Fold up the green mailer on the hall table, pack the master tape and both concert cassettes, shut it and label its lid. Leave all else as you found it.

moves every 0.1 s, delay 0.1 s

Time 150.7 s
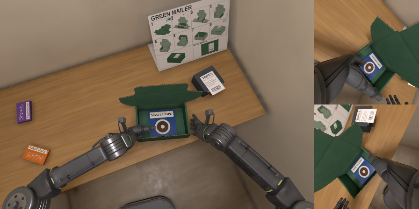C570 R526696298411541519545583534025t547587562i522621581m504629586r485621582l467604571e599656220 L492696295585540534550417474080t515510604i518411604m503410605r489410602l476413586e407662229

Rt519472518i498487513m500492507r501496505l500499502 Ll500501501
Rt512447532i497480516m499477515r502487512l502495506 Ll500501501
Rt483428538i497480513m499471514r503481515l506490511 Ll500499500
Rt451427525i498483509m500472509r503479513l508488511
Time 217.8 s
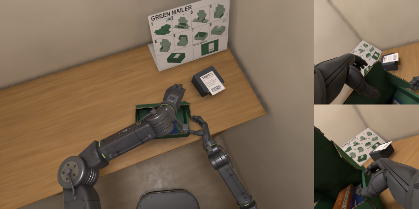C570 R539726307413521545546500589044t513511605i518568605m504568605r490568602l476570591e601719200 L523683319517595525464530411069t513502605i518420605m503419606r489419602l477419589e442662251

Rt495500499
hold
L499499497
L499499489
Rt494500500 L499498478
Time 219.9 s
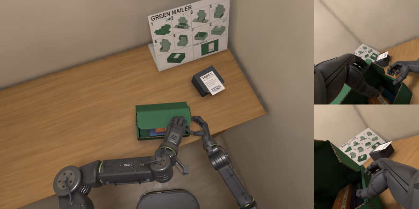C570 R539726307413521545546500589046t512510605i518568605m504568605r490568602l476570591e601718200 L524693291516591539465542416071t513502605i517419605m503417605r489419602l477419589e434674244

Rt495503499 Lm501505500
hold
Li500502501
Li500501501m500503501
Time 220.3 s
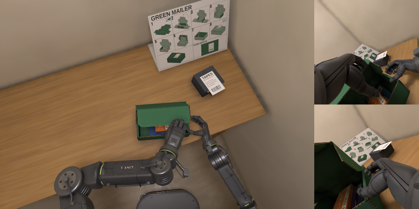C570 R539726307413521545546500589042t513513604i518568605m504568605r490568602l476570591e601718200 L524695290516590539465543417067t513502605i518424606m504420605r489419602l477419589e434676243

Rt495501500 L500501500498501500500i500500501
Rt495500500 L499498501492503498500i500499500
L498496502485506496500i500497500
L497493503480508494500i500496499m500502501
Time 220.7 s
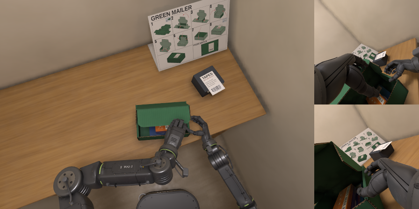C570 R539726307413521545546500589043t513512605i518568605m504568605r490568602l476570591e600718200 L524695290518592533463538415067t513502605i518423606m504421605r489419602l477419589e433675243

L497492504478509494500
Rt495500499 L497492504479509499500i499498499m500501500e495477506
L497492505482510505500e502473510
L498492506486512512500i500499500m500499500
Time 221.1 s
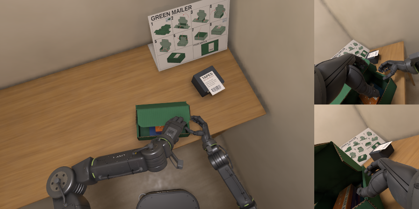C570 R539726307413521545546500589043t513512604i518568605m504568605r490568602l476570591e601718200 L523693290524596513457522413068t513502605i518420605m504422605r489419602l477419589e431671244

Rt494499500 L498493506488513517500
L498494506491515519500m499498500e516467515
L498495507493516518500m499497500e517465514
L498496508497518515500m499496500e513471510
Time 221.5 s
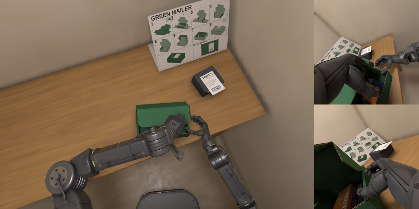C570 R539726307413521545546500589044t512511605i518568605m504568605r490568602l476570591e601718200 L522691291507600498442502418068t513502605i518419605m504422605r489419602l477419589e434661248

Rt495499499 L497497509501521512500e508479506
L497498509504523509500m499495501
L497499509505525508500
L498500509505525507500m499495501
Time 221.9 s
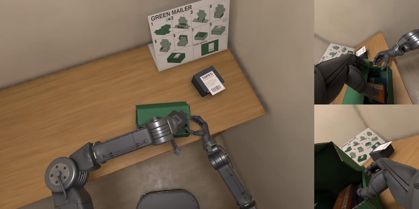C570 R539726307413521545546500589044t512511604i518568605m504568605r490568602l476570591e601719200 L521690294494600499426494433069t513502605i518419605m503421605r489419602l477419589e437653251

L498501509505525506500
L499501510505525504500
L500501510505526503500m500495500
L501501509505526501500
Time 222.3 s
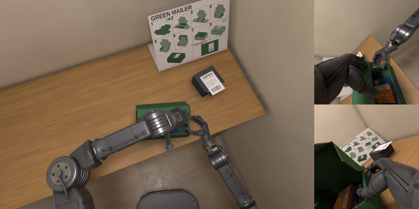C570 R539726307413521545546500589044t512511604i518568605m504568605r490568602l476570591e601719201 L520690298488599507411492456069t513502605i518419605m503420606r489419602l477419589e438653251

L502502509505525500500
L501503507506521495500
Rt495499500 L499504505505515491500
L498504503504508491500
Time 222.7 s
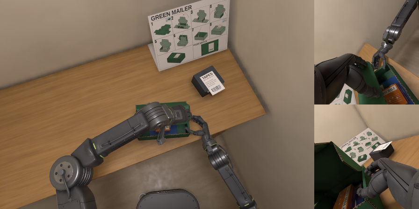C570 R539726307413521545546500589044t512511604i518568605m504568605r490568602l476570591e601719201 L520690301495599516402497482070t513502605i518419605m503418606r489419602l477419589e439656251

Lm500497499
L499502500501501498500m500499499
Lt500496500i500502500
Lt500490501i500505501m500503501
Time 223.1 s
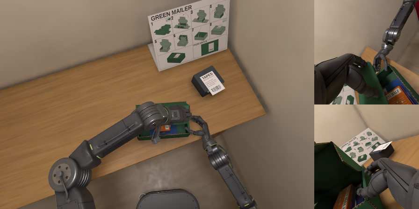C570 R539726307413521545546500589044t512511605i518568605m504568605r490568602l476570591e601719200 L520690301500598518401502485072t513502604i518420605m503416605r489419602l477419589e437658250

Lt499500500i500499500m500503501
L500501500500499499500i500498500
L501500502499494496500
L501500505498488492500
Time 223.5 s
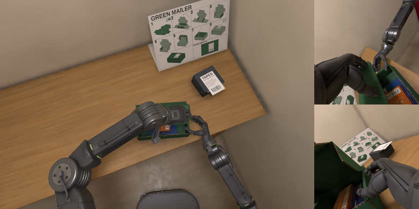C570 R539726307413521545546500589044t512511605i518568605m504568605r490568602l476570591e601719200 L520690301500598518401503485069t513501605i518420606m503419606r489419602l477419589e437658250

L500499507497483490500
L501499508497480489500
L501499508499479489500
Rt496499499 L502500507500478490500
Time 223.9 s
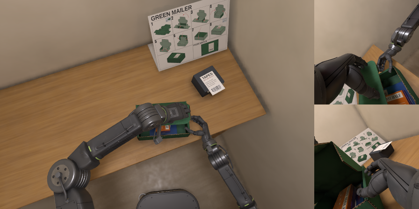C570 R539726307413521545546500589044t512511605i518568605m504568605r490568602l476570591e601719200 L521690304506599515406511468073t512505604i518420606m503419606r489419602l477419589e436660249

L502501507502478491500t500496501
L503501506502478492500t501495501
L503502506503478492500
L503502505504478492500t502494501
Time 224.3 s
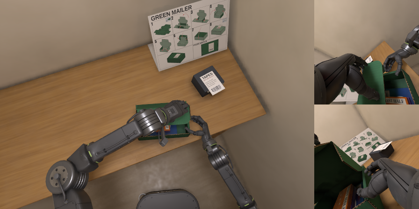C570 R539726307413521545546500589044t513511604i518568605m504568605r490568602l476570591e601719201 L522690307511598519419520445073t511505604i518420606m503419606r489419602l477419589e434662248

L503502504505478492500t502494501
L503502503507478491500t502494501
L503502503508478491500t503494501
L503503503508478491500t502496501i500501500m500501500r500501500
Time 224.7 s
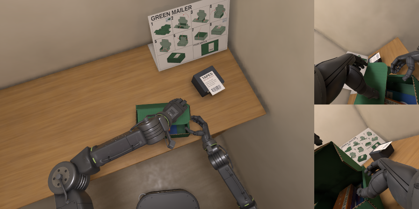C570 R539726307413521545546500589044t513511604i518568605m504568605r490568602l476570591e601719201 L522690308513595527435529429070t511502604i518420606m503419606r489419602l477419589e434666247

L503506504505478491500t501494501
Rt496499500 L502509506500478490500t501488501i499505501m500503500r500503500l500502501
L501513506494481491500t502477500i499510501m500505500
L501515507489485492500t502475499i499511501m500506500r500504500l500503501
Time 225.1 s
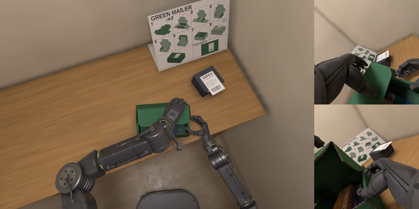C570 R539726307413521545546500589044t513511604i518568605m504568605r490568602l476570591e601719201 L523692310515594532456535417058t512494605i517425607m503422606r489421602l477420590e438673247

L500517506485490494500t502474496i500512499m500507499r500504500l500504501
L499518506484495496500t501487498i500509500m500504500l500503501
Rt495498500 L499514504488498498500t501490497i501514498m500509499r500505500l500504501
Lt500498499i501513499r500510500l500509501
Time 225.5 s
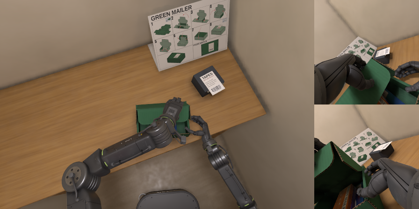C570 R539726307413521545546500589044t513511604i518568605m504568605r490568602l476570591e601719201 L523696311517596520464525410037t513477604i517426606m503428605r489425602l477424591e440674247

Lt500503500i501510499m500504500r500511500l500510500
Lt499505500i500508500m500501500
Lt499506501i500507500m501500500
Rt496500500 Lt499506501i500506500
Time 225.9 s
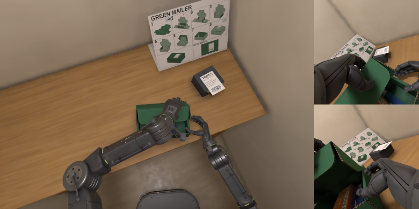C570 R539726307413521545546500589045t512510605i518568605m504568605r490568602l476570591e601719201 L523697312518597517465522409040t514481604i517426605m503431605r489436602l477435591e441674248

Lt499505501
Lt499504500m500501500
Rt496500499 Li501506500
hold
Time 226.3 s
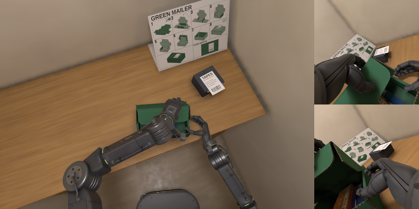C570 R539726307413521545546500589045t513510605i518568605m504568605r490568602l476570591e601719200 L523697312518597516465522409046t514487604i517426605m504430605r489436602l477435591e441674248

Lt499501500
Rt496500499
L500498498t498503500i500504500m500500501r500498500l500498501
L500490498i500505500m500501500r500497500l500496501
L492479499t498506500i500502501m500498500r500492500l500493500
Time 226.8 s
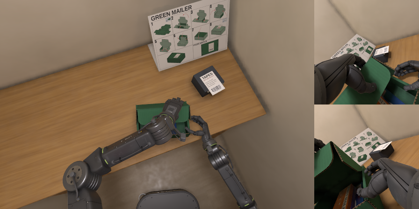C570 R539726307413521545546500589044t513511604i518568605m504568605r490568602l476570591e601719200 L523696312518597516465521409049t514490604i517426605m503429606r489435602l477432592e441673248

L481468500500501500500r500492500l501496500
L465469501500503501500t498503500
Rt495499500 L453478503500505502500l500499500e466483489
L445489504500506502500l500498500
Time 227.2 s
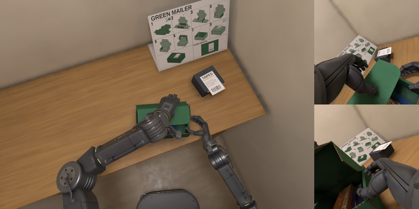C570 R539726307413521545546500589044t513511604i518568605m504568605r490568602l476570591e601719200 L515688312517597515462521410054t513494604i517427606m503428605r489427602l477428592e435669247

L441495505500507502500l500497500
L440498505500507503500
Rt495500500 L440500505500507503500
R499500499504497497500 L442507504500506503500t500499500
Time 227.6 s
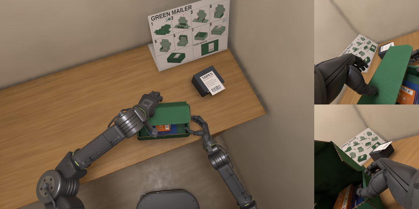C570 R539726307413521545546500589044t513511604i518568605m504568605r490568602l476570591e601718200 L498687314516598514456520413054t512495604i517427606m503428605r489427602l477426592e425667242

R498498500508494493500 L446516503500505502500
R498496501513491490500 L458531501
R497496502515489488500 L472544500t499501500
R497496502516489487500 L488541499
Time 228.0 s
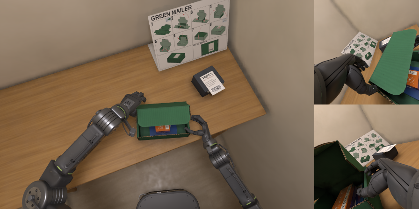C570 R538725307412524541539487591044t512511605i518568605m504568605r490568602l476570591e604716203 L481694315514598514451519415053t513493604i517427606m503428605r489427602l477426592e416668233

R497495502516489486500 L500527498
R497495501516489486500 L507513497500500501500e502502501
R497496501516488486500 L511506497e504500504
R497496500513490489500 L509502497
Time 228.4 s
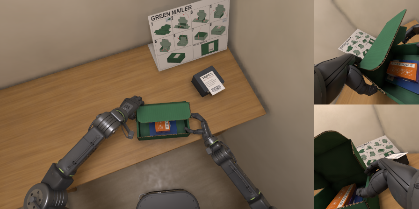C570 R537723308412530536527470591045t513510605i517567605m504568605r490568602l476570591e608713207 L481701315514598514451519415054t512494604i517426606m503428605r489427602l477426592e416671232

R499498500t495501499
R499499500505497497500 L504501498i501502500
Ri502503500 Lt502499501
Lt502498501
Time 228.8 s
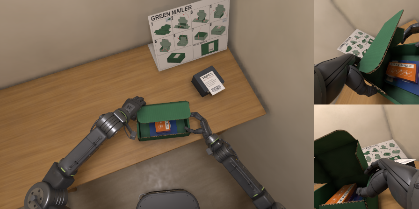C570 R537723308412534532518460590042t513512604i517565605m504568605r490568602l476570591e612710211 L483701314514598514451519415056t511495604i517426605m503428605r489427602l477426592e416671233

Rt494500500
Ri502505501 Lt502497500m500501500r500503500l499501500
Lt502491500i501504500m500502500r500505500l499504500
Rt494500500 Lt502484499i500508500m500504500r500505500l500504499
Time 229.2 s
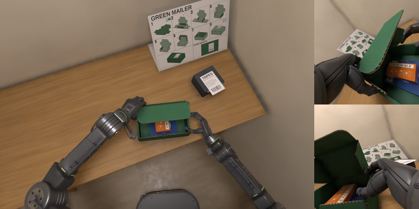C570 R537723308412534532518460590042t513512605i518566605m504568605r490568602l476570591e611710211 L483701314514598514451519415055t512495605i517426605m503428605r489428602l477428593e416671233

Ri501505500 L503501497501500500500t501483499i500510500m500504500
Rt494499499i501506500 L504502496503501500500t501492499i501506500m500502499
L505505492506501500500i501508500m500504500r500506500l499504499
L504508488510501501500t501500500i501506500
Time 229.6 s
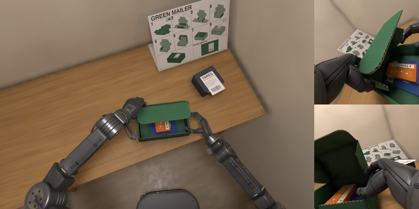C570 R537723308412534532517460590042t513512605i518566605m504568605r490568602l476570591e612710211 L483702314514598515451520415042t511485604i516429605m503432605r489432602l477432591e416671233

Ri502507500 L504510485512500501500t501500500i501505500m500502500
Rt494498500 L503510484513499501500t501500500i501502500
Rt495498500 L502508488510499500500t501500500i501501500m500499500
Rt495498500i500499500 L502505492506500500500t501500500
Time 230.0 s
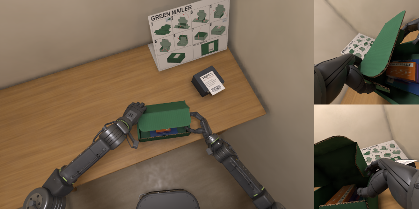C570 R537722308412534532518460590046t512512605i519572605m504568605r490568602l476570591e611710211 L484705310513595529451531419043t511489604i517432605m504435605r489438602l477436591e413676227

Ri500498500 Lt502500500
Rt496498499i500497500 Li500501500
Ri500497500
Ri500496500
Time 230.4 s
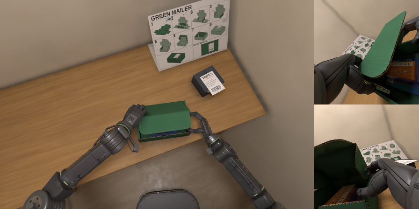C570 R537722308412534533518460590045t512511604i518571605m504568605r490568602l476570591e611710211 L484705309513594531450533420045t510490604i517432605m503434605r489438602l477436591e412677226

hold
Ri500496500 L501502497503500500500m500499500
Ri500496500 L501505494507500501500t503499500
Rt496498500i500495500 L502508491510500501500
L502509489512500502500
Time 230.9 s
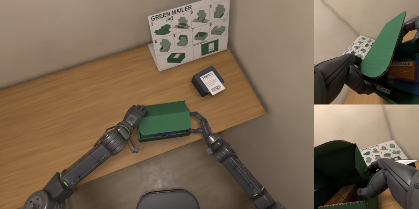C570 R537722308412534533518460590044t512511604i518569605m504568605r490568602l476570591e611710211 L485706309513593533450535421045t510491604i517432605m503433605r489438602l477436591e412677225

Rt497497500 L502510489513500502500
L502511489513500502500t502499500i501500500
L501508491507499502500t501500500i500501500
Ri500501500 L500504492500499502500t500501500i500501500
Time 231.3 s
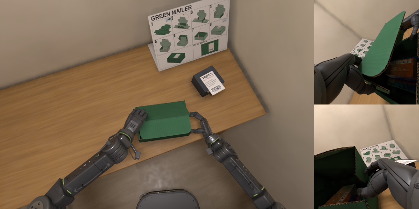C570 R537723308412534533518460590042t512511604i517565605m504568605r490568602l476570591e611710211 L485709306510588547449545427046t511491604i517431605m503433605r489438602l477436591e411684219

R500502499497501503500 L498499493491499501500i500499500m500499500r500499500l500499500
R501504499494504506500i501502500 L497495493484500500500t501502500i500499500m500497500r500497500l500497500
R502505499490506508500i501503500 L496492492480500498500t501503500i500498500m500497500r500496500l500496500
R503505499488507509500 L496490492477500497500t501505500i500497500m500494500r500494500l500494500
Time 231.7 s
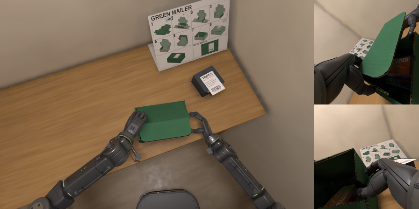C570 R537723308411532533520462591043t512511604i517566605m504568605r490568602l476570591e611711211 L484709304509591541450540423049t509492604i517428605m503432605r489437602l476435591e411682220

R503505499488507510500 L496489491475500497500t502509500i500491500m500490500r500486500l501489499
R503506499488507511500 L496488491474500497500i501490499m500490500r500485500l501489498
R504506499488507511500 L498487491474500497500i501492499e503478516
R504506499487507510500t497496499 L498486491475500497500i501496500l500497499
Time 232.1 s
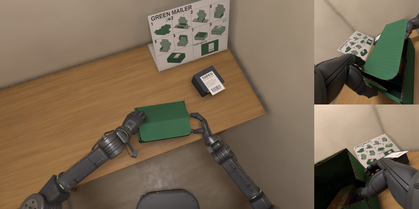C570 R538724308411527536531479593043t513512605i518568605m504568605r490568602l476570591e608713207 L483706300512598513451518415069t512501604i517417605m503421605r489421603l477422590e410673225

R504506499487508510500 L501486492475500496500
R504506499487508510500 L505487494475499496500i500502501
R503504498491506508500t496496500 L518490497481496497500i500504501
R502503498 L533493499491494499500i500505500
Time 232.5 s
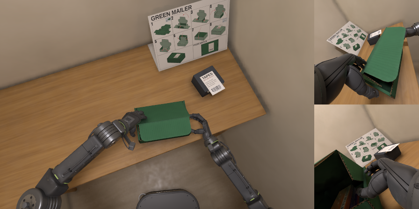C570 R539725309411522539539496592045t513511604i518568605m504568605r490568602l476570591e606715205 L483703298516598487452496412072t512502604i518414605m503419605r489419602l477420590e413669231

L542495500503493501500i501505500
Rt495498500 L545495500512494501500
L545494500519494501500t503499501i501502501
Rt498499500m500500501l501499500 L545493501522495500500t505497501
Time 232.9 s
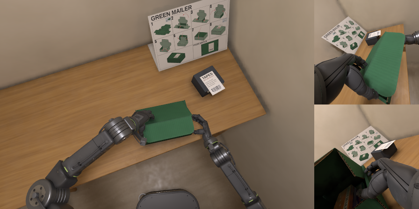C570 R540726308411521541542499591047t511509604i518568605m503570605r490568602l476570591e605715204 L495701298517598489458497409074t507506603i518419605m503419605r489419602l477420590e420670236

Rt500505500i499497500m500497501r500495500l501495500 L545494501524495500500t509494502
Rt500507499i499496500m501495500 L546495501525495500500t511493503l500498500e524514512
R495501499500499501500t499505499 L546495502525495500500t510489504i499502500m500502500r500506500l500503502
Rr500499500 L546496502525494500500t509483504i499505500m500503500
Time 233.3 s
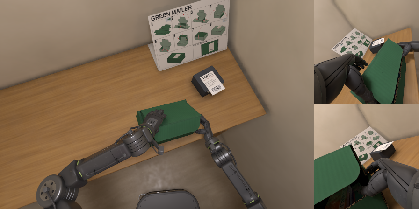C570 R541726309412522541542500591040t516519604i517567605m501577605r489568603l477566591e606715204 L508698299515598514462519409077t505510602i518420606m503419605r489419602l477419589e426674239

L546497502525494500500t507484503
Rt495492501i501499500m504489500r501499499 L546500502524494500500t507493502i500497500m500498500r500496500l500496498
Rt494489501r501499499 L537504503519495501500t510497501l500495498
Rt493485502i501500500r502500500 L524507503512496501500t510498501m500498500
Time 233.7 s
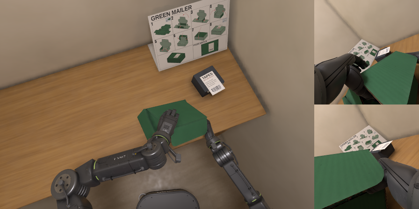C570 R543726309411522540542503591032t521529603i517565605m497581605r488571602l477565591e608714206 L521694299515591538466541415069t507503603i517421606m503421605r489422603l477421590e435678243

Ri501501500m506487500 Lt510498501
R498500500500501499500 L498501500500500500500t511498501
Rt492485501r501500500 L496501501
R498500500500502498500m505488500 Lt508498501
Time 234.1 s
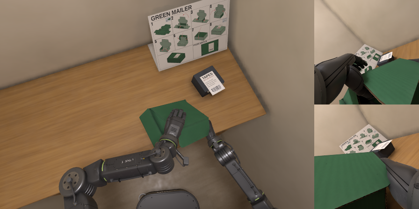C570 R543727309410521538539504592037t521523604i517566605m499580606r489571603l477565591e610712207 L523692299517590541466544417070t514502604i518419606m503419605r489419602l477418589e435679243

hold
R497499497 Lt502498501
Lt500498501
Lt498497501
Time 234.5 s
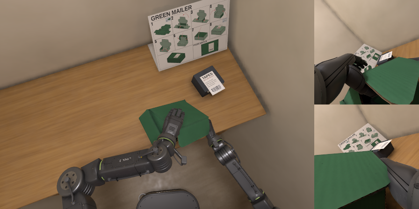C570 R544727310411523539541505591043t519517605i517567605m500578606r490572602l477565591e610712207 L522692299516590541466544417071t518503604i518419606m503419605r489419602l477418589e435678243

R496500498503500499500 L498504499501499499500t498497501
R495500497504500497500t494496500 L495506497502499498500t498497501
R494499497505500494500i500499500m503491499 L489508494504499495500t498497501
R494499496506501492500 L484510492505499492500
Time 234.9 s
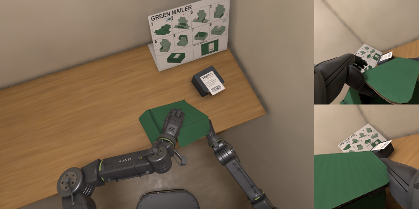C570 R543726310411524539541503591042t518517605i517567605m503576606r490572602l477565591e610713206 L522692299518589541467545417070t514502605i518419606m503419605r489419602l477418589e433680241

R493499495507501490500t495495500 L479513490507499490500t499498500
R493500495508501488500i501500500 L476515489508499488500
R493500495508500487500 L475518487508499487500
R494500495508500486500t495496500m500496500 L475519486508500486500e471520459
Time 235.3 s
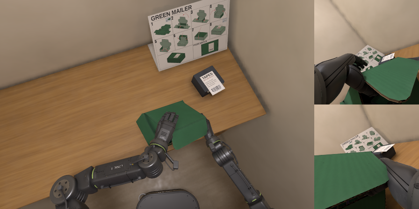C570 R541726309414530541541495591043t518515605i517567605m503574605r490572602l477565591e607714205 L516695296526585546472552419068t513500605i518419606m503419605r489419602l477418589e427684235

R495500495508500486500 L476520486508500486500t500501500
R495500496509500486500 L476521487509500486500
R494500496509500485500 L477522487509500486500
R493500495508500486500 L478523488509500486500
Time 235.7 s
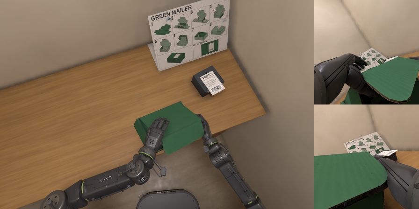C570 R539726308420541544539479590043t517513605i517568605m504570605r490572602l477565591e604716204 L507701292540575553482563425070t513502605i518419606m503419605r489419602l477418589e417692218

R492500494508500486500 L480524488508500487500
R492501494507500487500 L482523489507500488500t500500499
R492501495506500488500 L485521490507500489500
R493501495506500490500 L487519492506500490500
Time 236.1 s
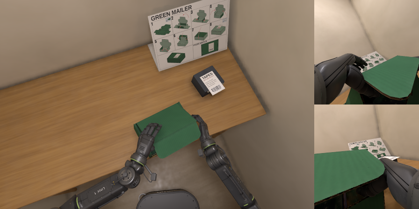C570 R537726307426548548536468588044t515513605i518568605m503570605r490572602l477565591e602718202 L502706289549565558491570429070t513502605i518419606m503419605r489419602l477418589e414697207

R494501496505500491500 L490517493506500492500
R494501496504500493500 L491516494505500493500e512519470
R495501496503499494500t498500500i500498500m500499500 L493512494e509514477
L494508496
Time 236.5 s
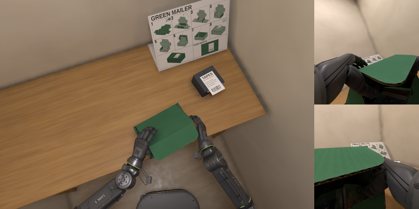C570 R536726306432553550533460586044t515512605i517568605m503570605r490572602l477565591e599719201 L499711287555556562498575434070t514502604i518419606m503419605r489419602l477418589e417704196

Lt498500500
Lt498500501
R499502500501500500500t498498499
Ri500499500
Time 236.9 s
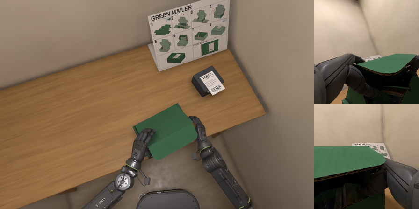C570 R535726305433554551531458585043t515513605i517568605m503570605r490572602l477565591e599719201 L497713287556554562500576434070t514502604i518419606m503419605r489419602l477418589e418706193

Lt497500500
Rt497497500 Lt497502499i500498499m500497500r500497500l500498499
L500500497t498508498i500493499m500492500r500492500l500494497
R500502499 L501499493t498511497i500492498m500491500r500491500
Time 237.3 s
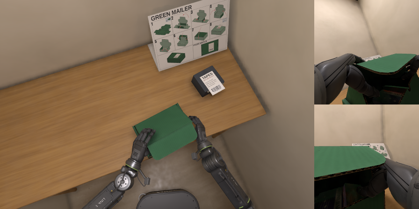C570 R535726305433554551531458585043t516513604i517568605m503570605r490572602l477565591e599719201 L497713286556554562500576435072t512503605i518418605m503418605r489417603l477417589e418706193

R501501500499497504500 L499497489t499510497m500494500
R503500501496494508500 L496496485
R505500503493491512500 L488494482t501500500
R507499504491489514500t498500500 L480492479t501498501
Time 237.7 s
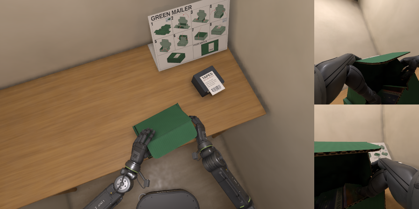C570 R535726306429552548530461587044t514512605i517568605m503570605r490572602l477565591e603717204 L496713283556554562499576435080t511514602i517414605m503410605r489410602l477412586e416705189

R508499504490488515500t499502500i501498500m500498500 L473490477i500496499
R508498504490488515500 L470489476t501498501e479480470
R508498504490488515500t499499500i500501500m500498500r500497500l500501501 L476491481e484483476
R508499504490489515500m500498500r500496500l500504500 Li500499500e490489486
